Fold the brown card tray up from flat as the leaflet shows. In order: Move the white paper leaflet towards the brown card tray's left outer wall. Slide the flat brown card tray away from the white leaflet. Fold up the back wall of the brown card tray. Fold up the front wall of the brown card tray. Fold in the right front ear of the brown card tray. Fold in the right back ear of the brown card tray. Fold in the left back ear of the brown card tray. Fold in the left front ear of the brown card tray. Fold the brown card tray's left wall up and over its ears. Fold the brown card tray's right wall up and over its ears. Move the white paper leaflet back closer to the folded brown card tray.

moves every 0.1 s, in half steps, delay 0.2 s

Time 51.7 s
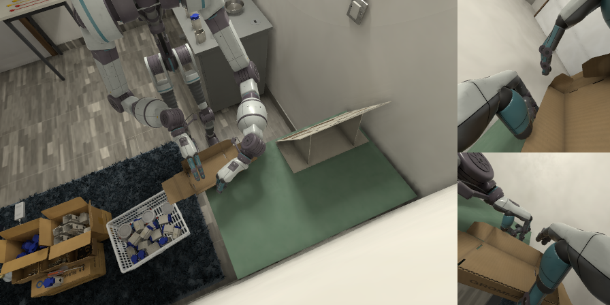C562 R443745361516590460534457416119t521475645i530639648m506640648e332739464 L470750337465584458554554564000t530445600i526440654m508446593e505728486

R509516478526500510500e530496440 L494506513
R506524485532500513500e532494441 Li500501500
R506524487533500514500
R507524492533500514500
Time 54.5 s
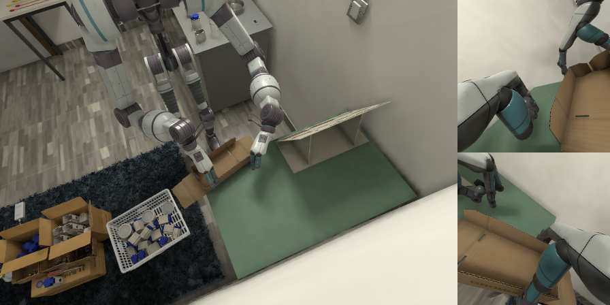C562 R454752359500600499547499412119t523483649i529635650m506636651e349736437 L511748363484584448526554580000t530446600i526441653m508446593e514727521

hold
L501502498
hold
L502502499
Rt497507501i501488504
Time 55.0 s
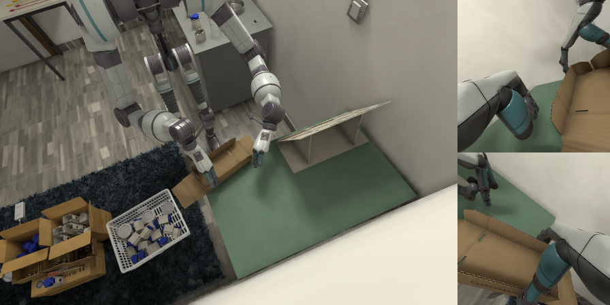C562 R454752359501600498547498411119t522483649i529635650m506636651e348736438 L512748364484584448524555580000t530446600i526441653m508446593e515727524

hold
hold
L489504530e491502531
L476504560500502500500e486500561
L460506572e479502573
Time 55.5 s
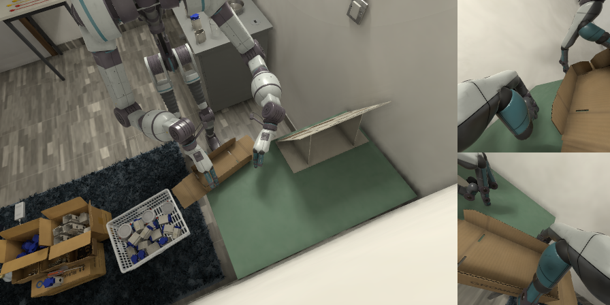C562 R454752359501600498546498411119t522483649i529635650m506636651e348736438 L513749364484584448524555580000t530446600i526441653m508446593e515727524

L449506560
L439510538
L436506513i500498501
L437504480
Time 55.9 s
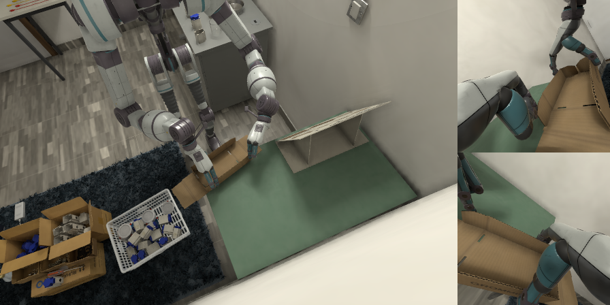C562 R454752359501600498546498411119t521483649i530635650m506636651e348736438 L505750377484584448525555580000t530446600i526441653m508446593e510727537

L443502452i499498501
L457500440i499498500
R505508504 L464502444i499495502e469522443
Rt508510503i501489503m501496500 L475504466i499493503
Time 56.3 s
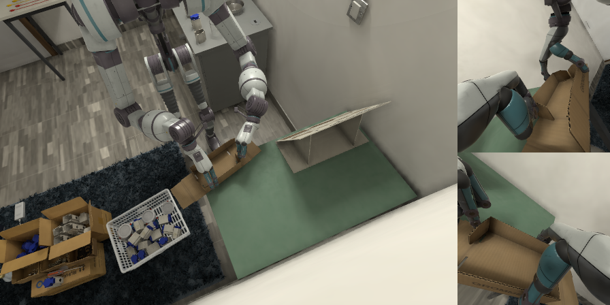C562 R453752358500600498546498411119t517483649i529635650m505635651e348736438 L493750375484584448525555580000t530446600i527444652m508446593e503731535

L484500485i498491504
L489474501500508500500i498491503
L487448509499514502500i498490504
L487450515499516502500i498489504
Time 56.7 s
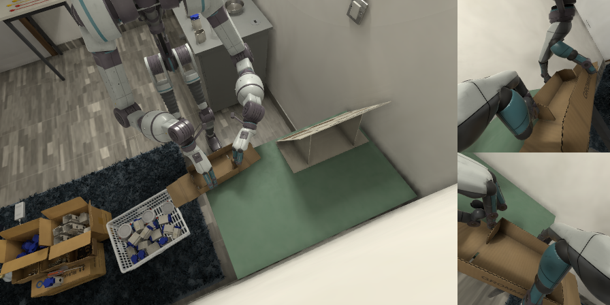C562 R453753358500600499546499411119t512484648i527635650m505633652e348736438 L490750368484584448525554580000t530446600i527447651m508446593e500734528

L487474523499514502500i498488504
L490492535500512500500i499495502
Rt502509502i499488504m500496501 L492498543499512502500i501503499e520484537
L491500554499512502500i501506498e518482545
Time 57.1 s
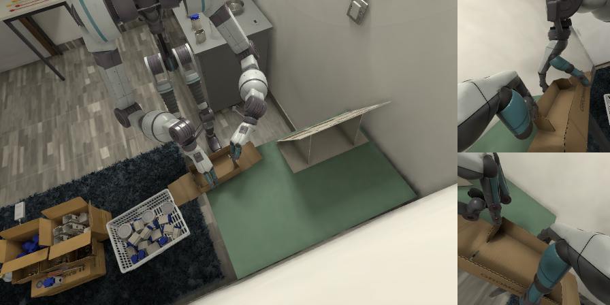C562 R454753359500600500546500411119t517485649i530635650m506634651e349736438 L487742372479584450533554577000t530446600i525436655m508446593e508730529

L488502561502510501500
L488502571502510501500
Rt501509502 L486500577499512502500
L483502587499512502500e511466578
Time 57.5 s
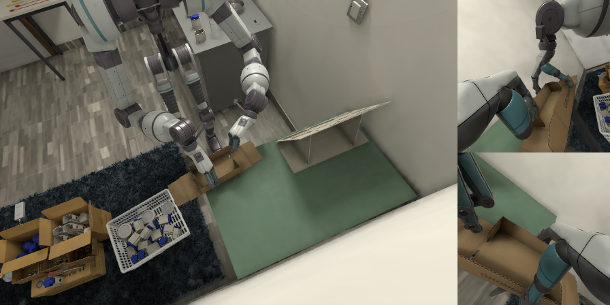C562 R454753359500600500547500412119t517485649i529636650m506634651e349736437 L485742383476584452539554574000t530446600i526440654m508446593e511726539

L481504586500510500500e504468578
Rt500509502m501496501 L488504557
hold
L501500498502502501500
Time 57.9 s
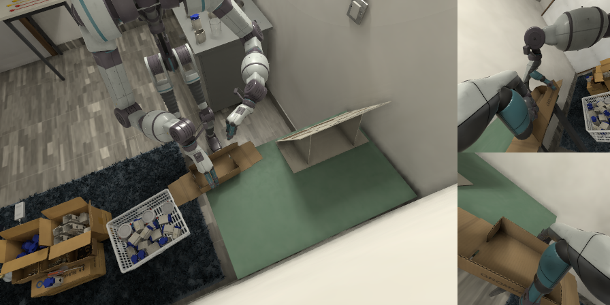C562 R454753359500600500547500412119t517485649i529636650m506634651e349736437 L481742401472584453544555571000t530446600i526441653m508446593e514719556

hold
hold
hold
hold
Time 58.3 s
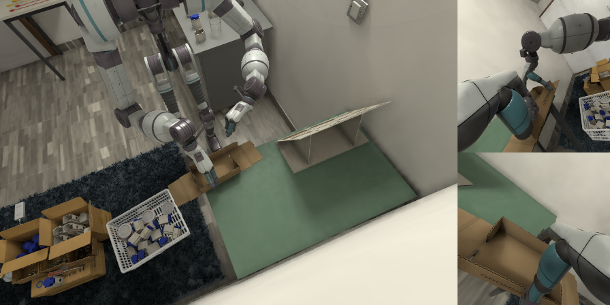C562 R454753359499600500547500412119t517484649i529636650m507634652e349736437 L481742404471584454545554571000t530446600i526441653m508446593e514718558

Rt499509501
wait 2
L517528486500504500500
L533552472500508500500
L539546451
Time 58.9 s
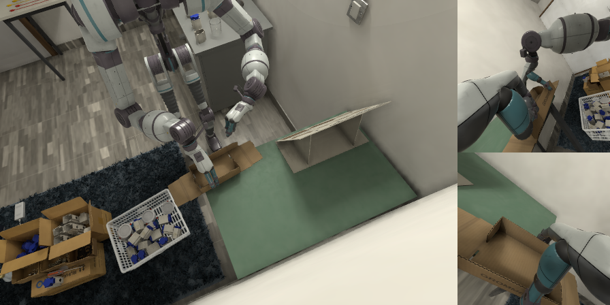C562 R454753359500600500547500412119t516485649i529636650m507634652e349736437 L481743404471584454545554571000t530446600i526441653m508446593e515718557

L536522433
L517510426500500500500
L494506429
L462502445i500498501
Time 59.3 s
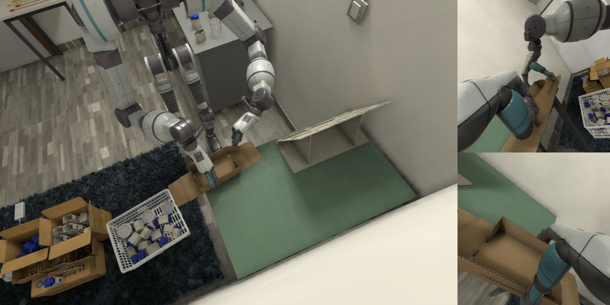C562 R454753359499600500546500411119t516485649i529636650m507634652e349736437 L488750392469584455548554569000t530446600i526441653m508446593e517721547

L438500463
L426502483i499496501e463524483
Rt508507502m502494501 L431502492t500498499i499494502
L459500498i499496501
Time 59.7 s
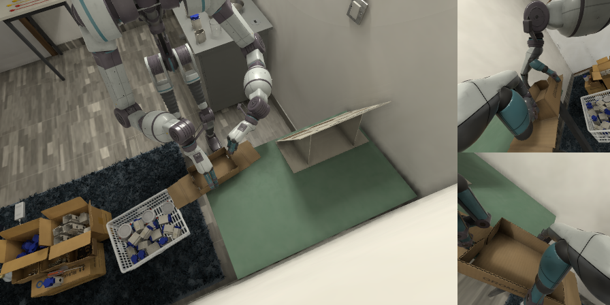C562 R453753358500600500547500411119t509486648i528636649m506635651e349736437 L480751382469584455548554569000t530447600i527444652m508446593e515725535

L487496500i499496501
L504470501500502500500
L510446501
Rt506508502i498487504m499494501 L515444504498502501500i499497501
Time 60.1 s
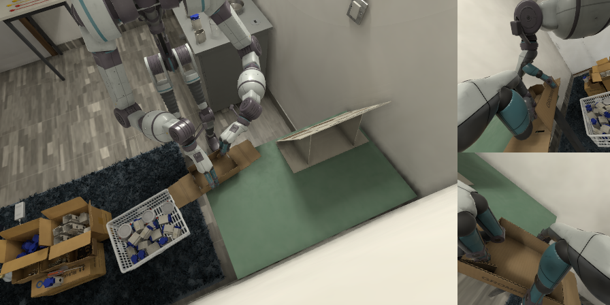C562 R454753359500600500547500412119t513486649i530636650m508635651e348736437 L473750382469584455548554569000t530446600i526440654m508446593e511728534

L519462512497500503500i500498501
L533474522494498505500i500501500
L542480533494496505500
L556484545494496505500e508480559
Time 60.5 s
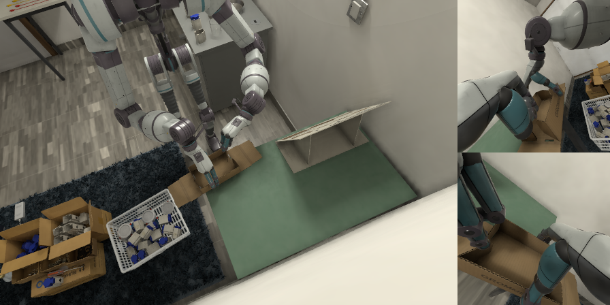C562 R454753359500600500547500412119t516485649i529636650m507634652e349736437 L477739383468583454548556568000t530445600i526438654m508446593e515725535

L565488556494496505500e503476568
L574492567493496504500e503472576
L576496568493496504500e499474575
L549500546e495486544
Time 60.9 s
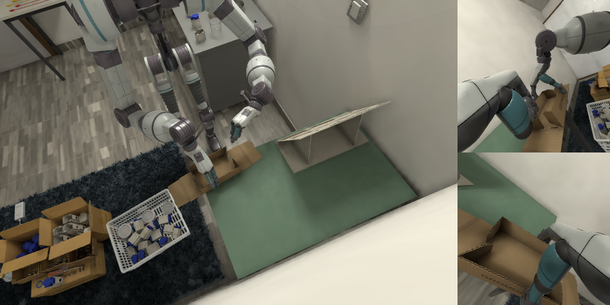C562 R454753359500600500547500412119t516485649i529636650m507634652e349736437 L489736394467580449544560567000t530445600i526440654m508446593e517721546

L518502516
Rt501508502m501495501 L502502499
hold
hold
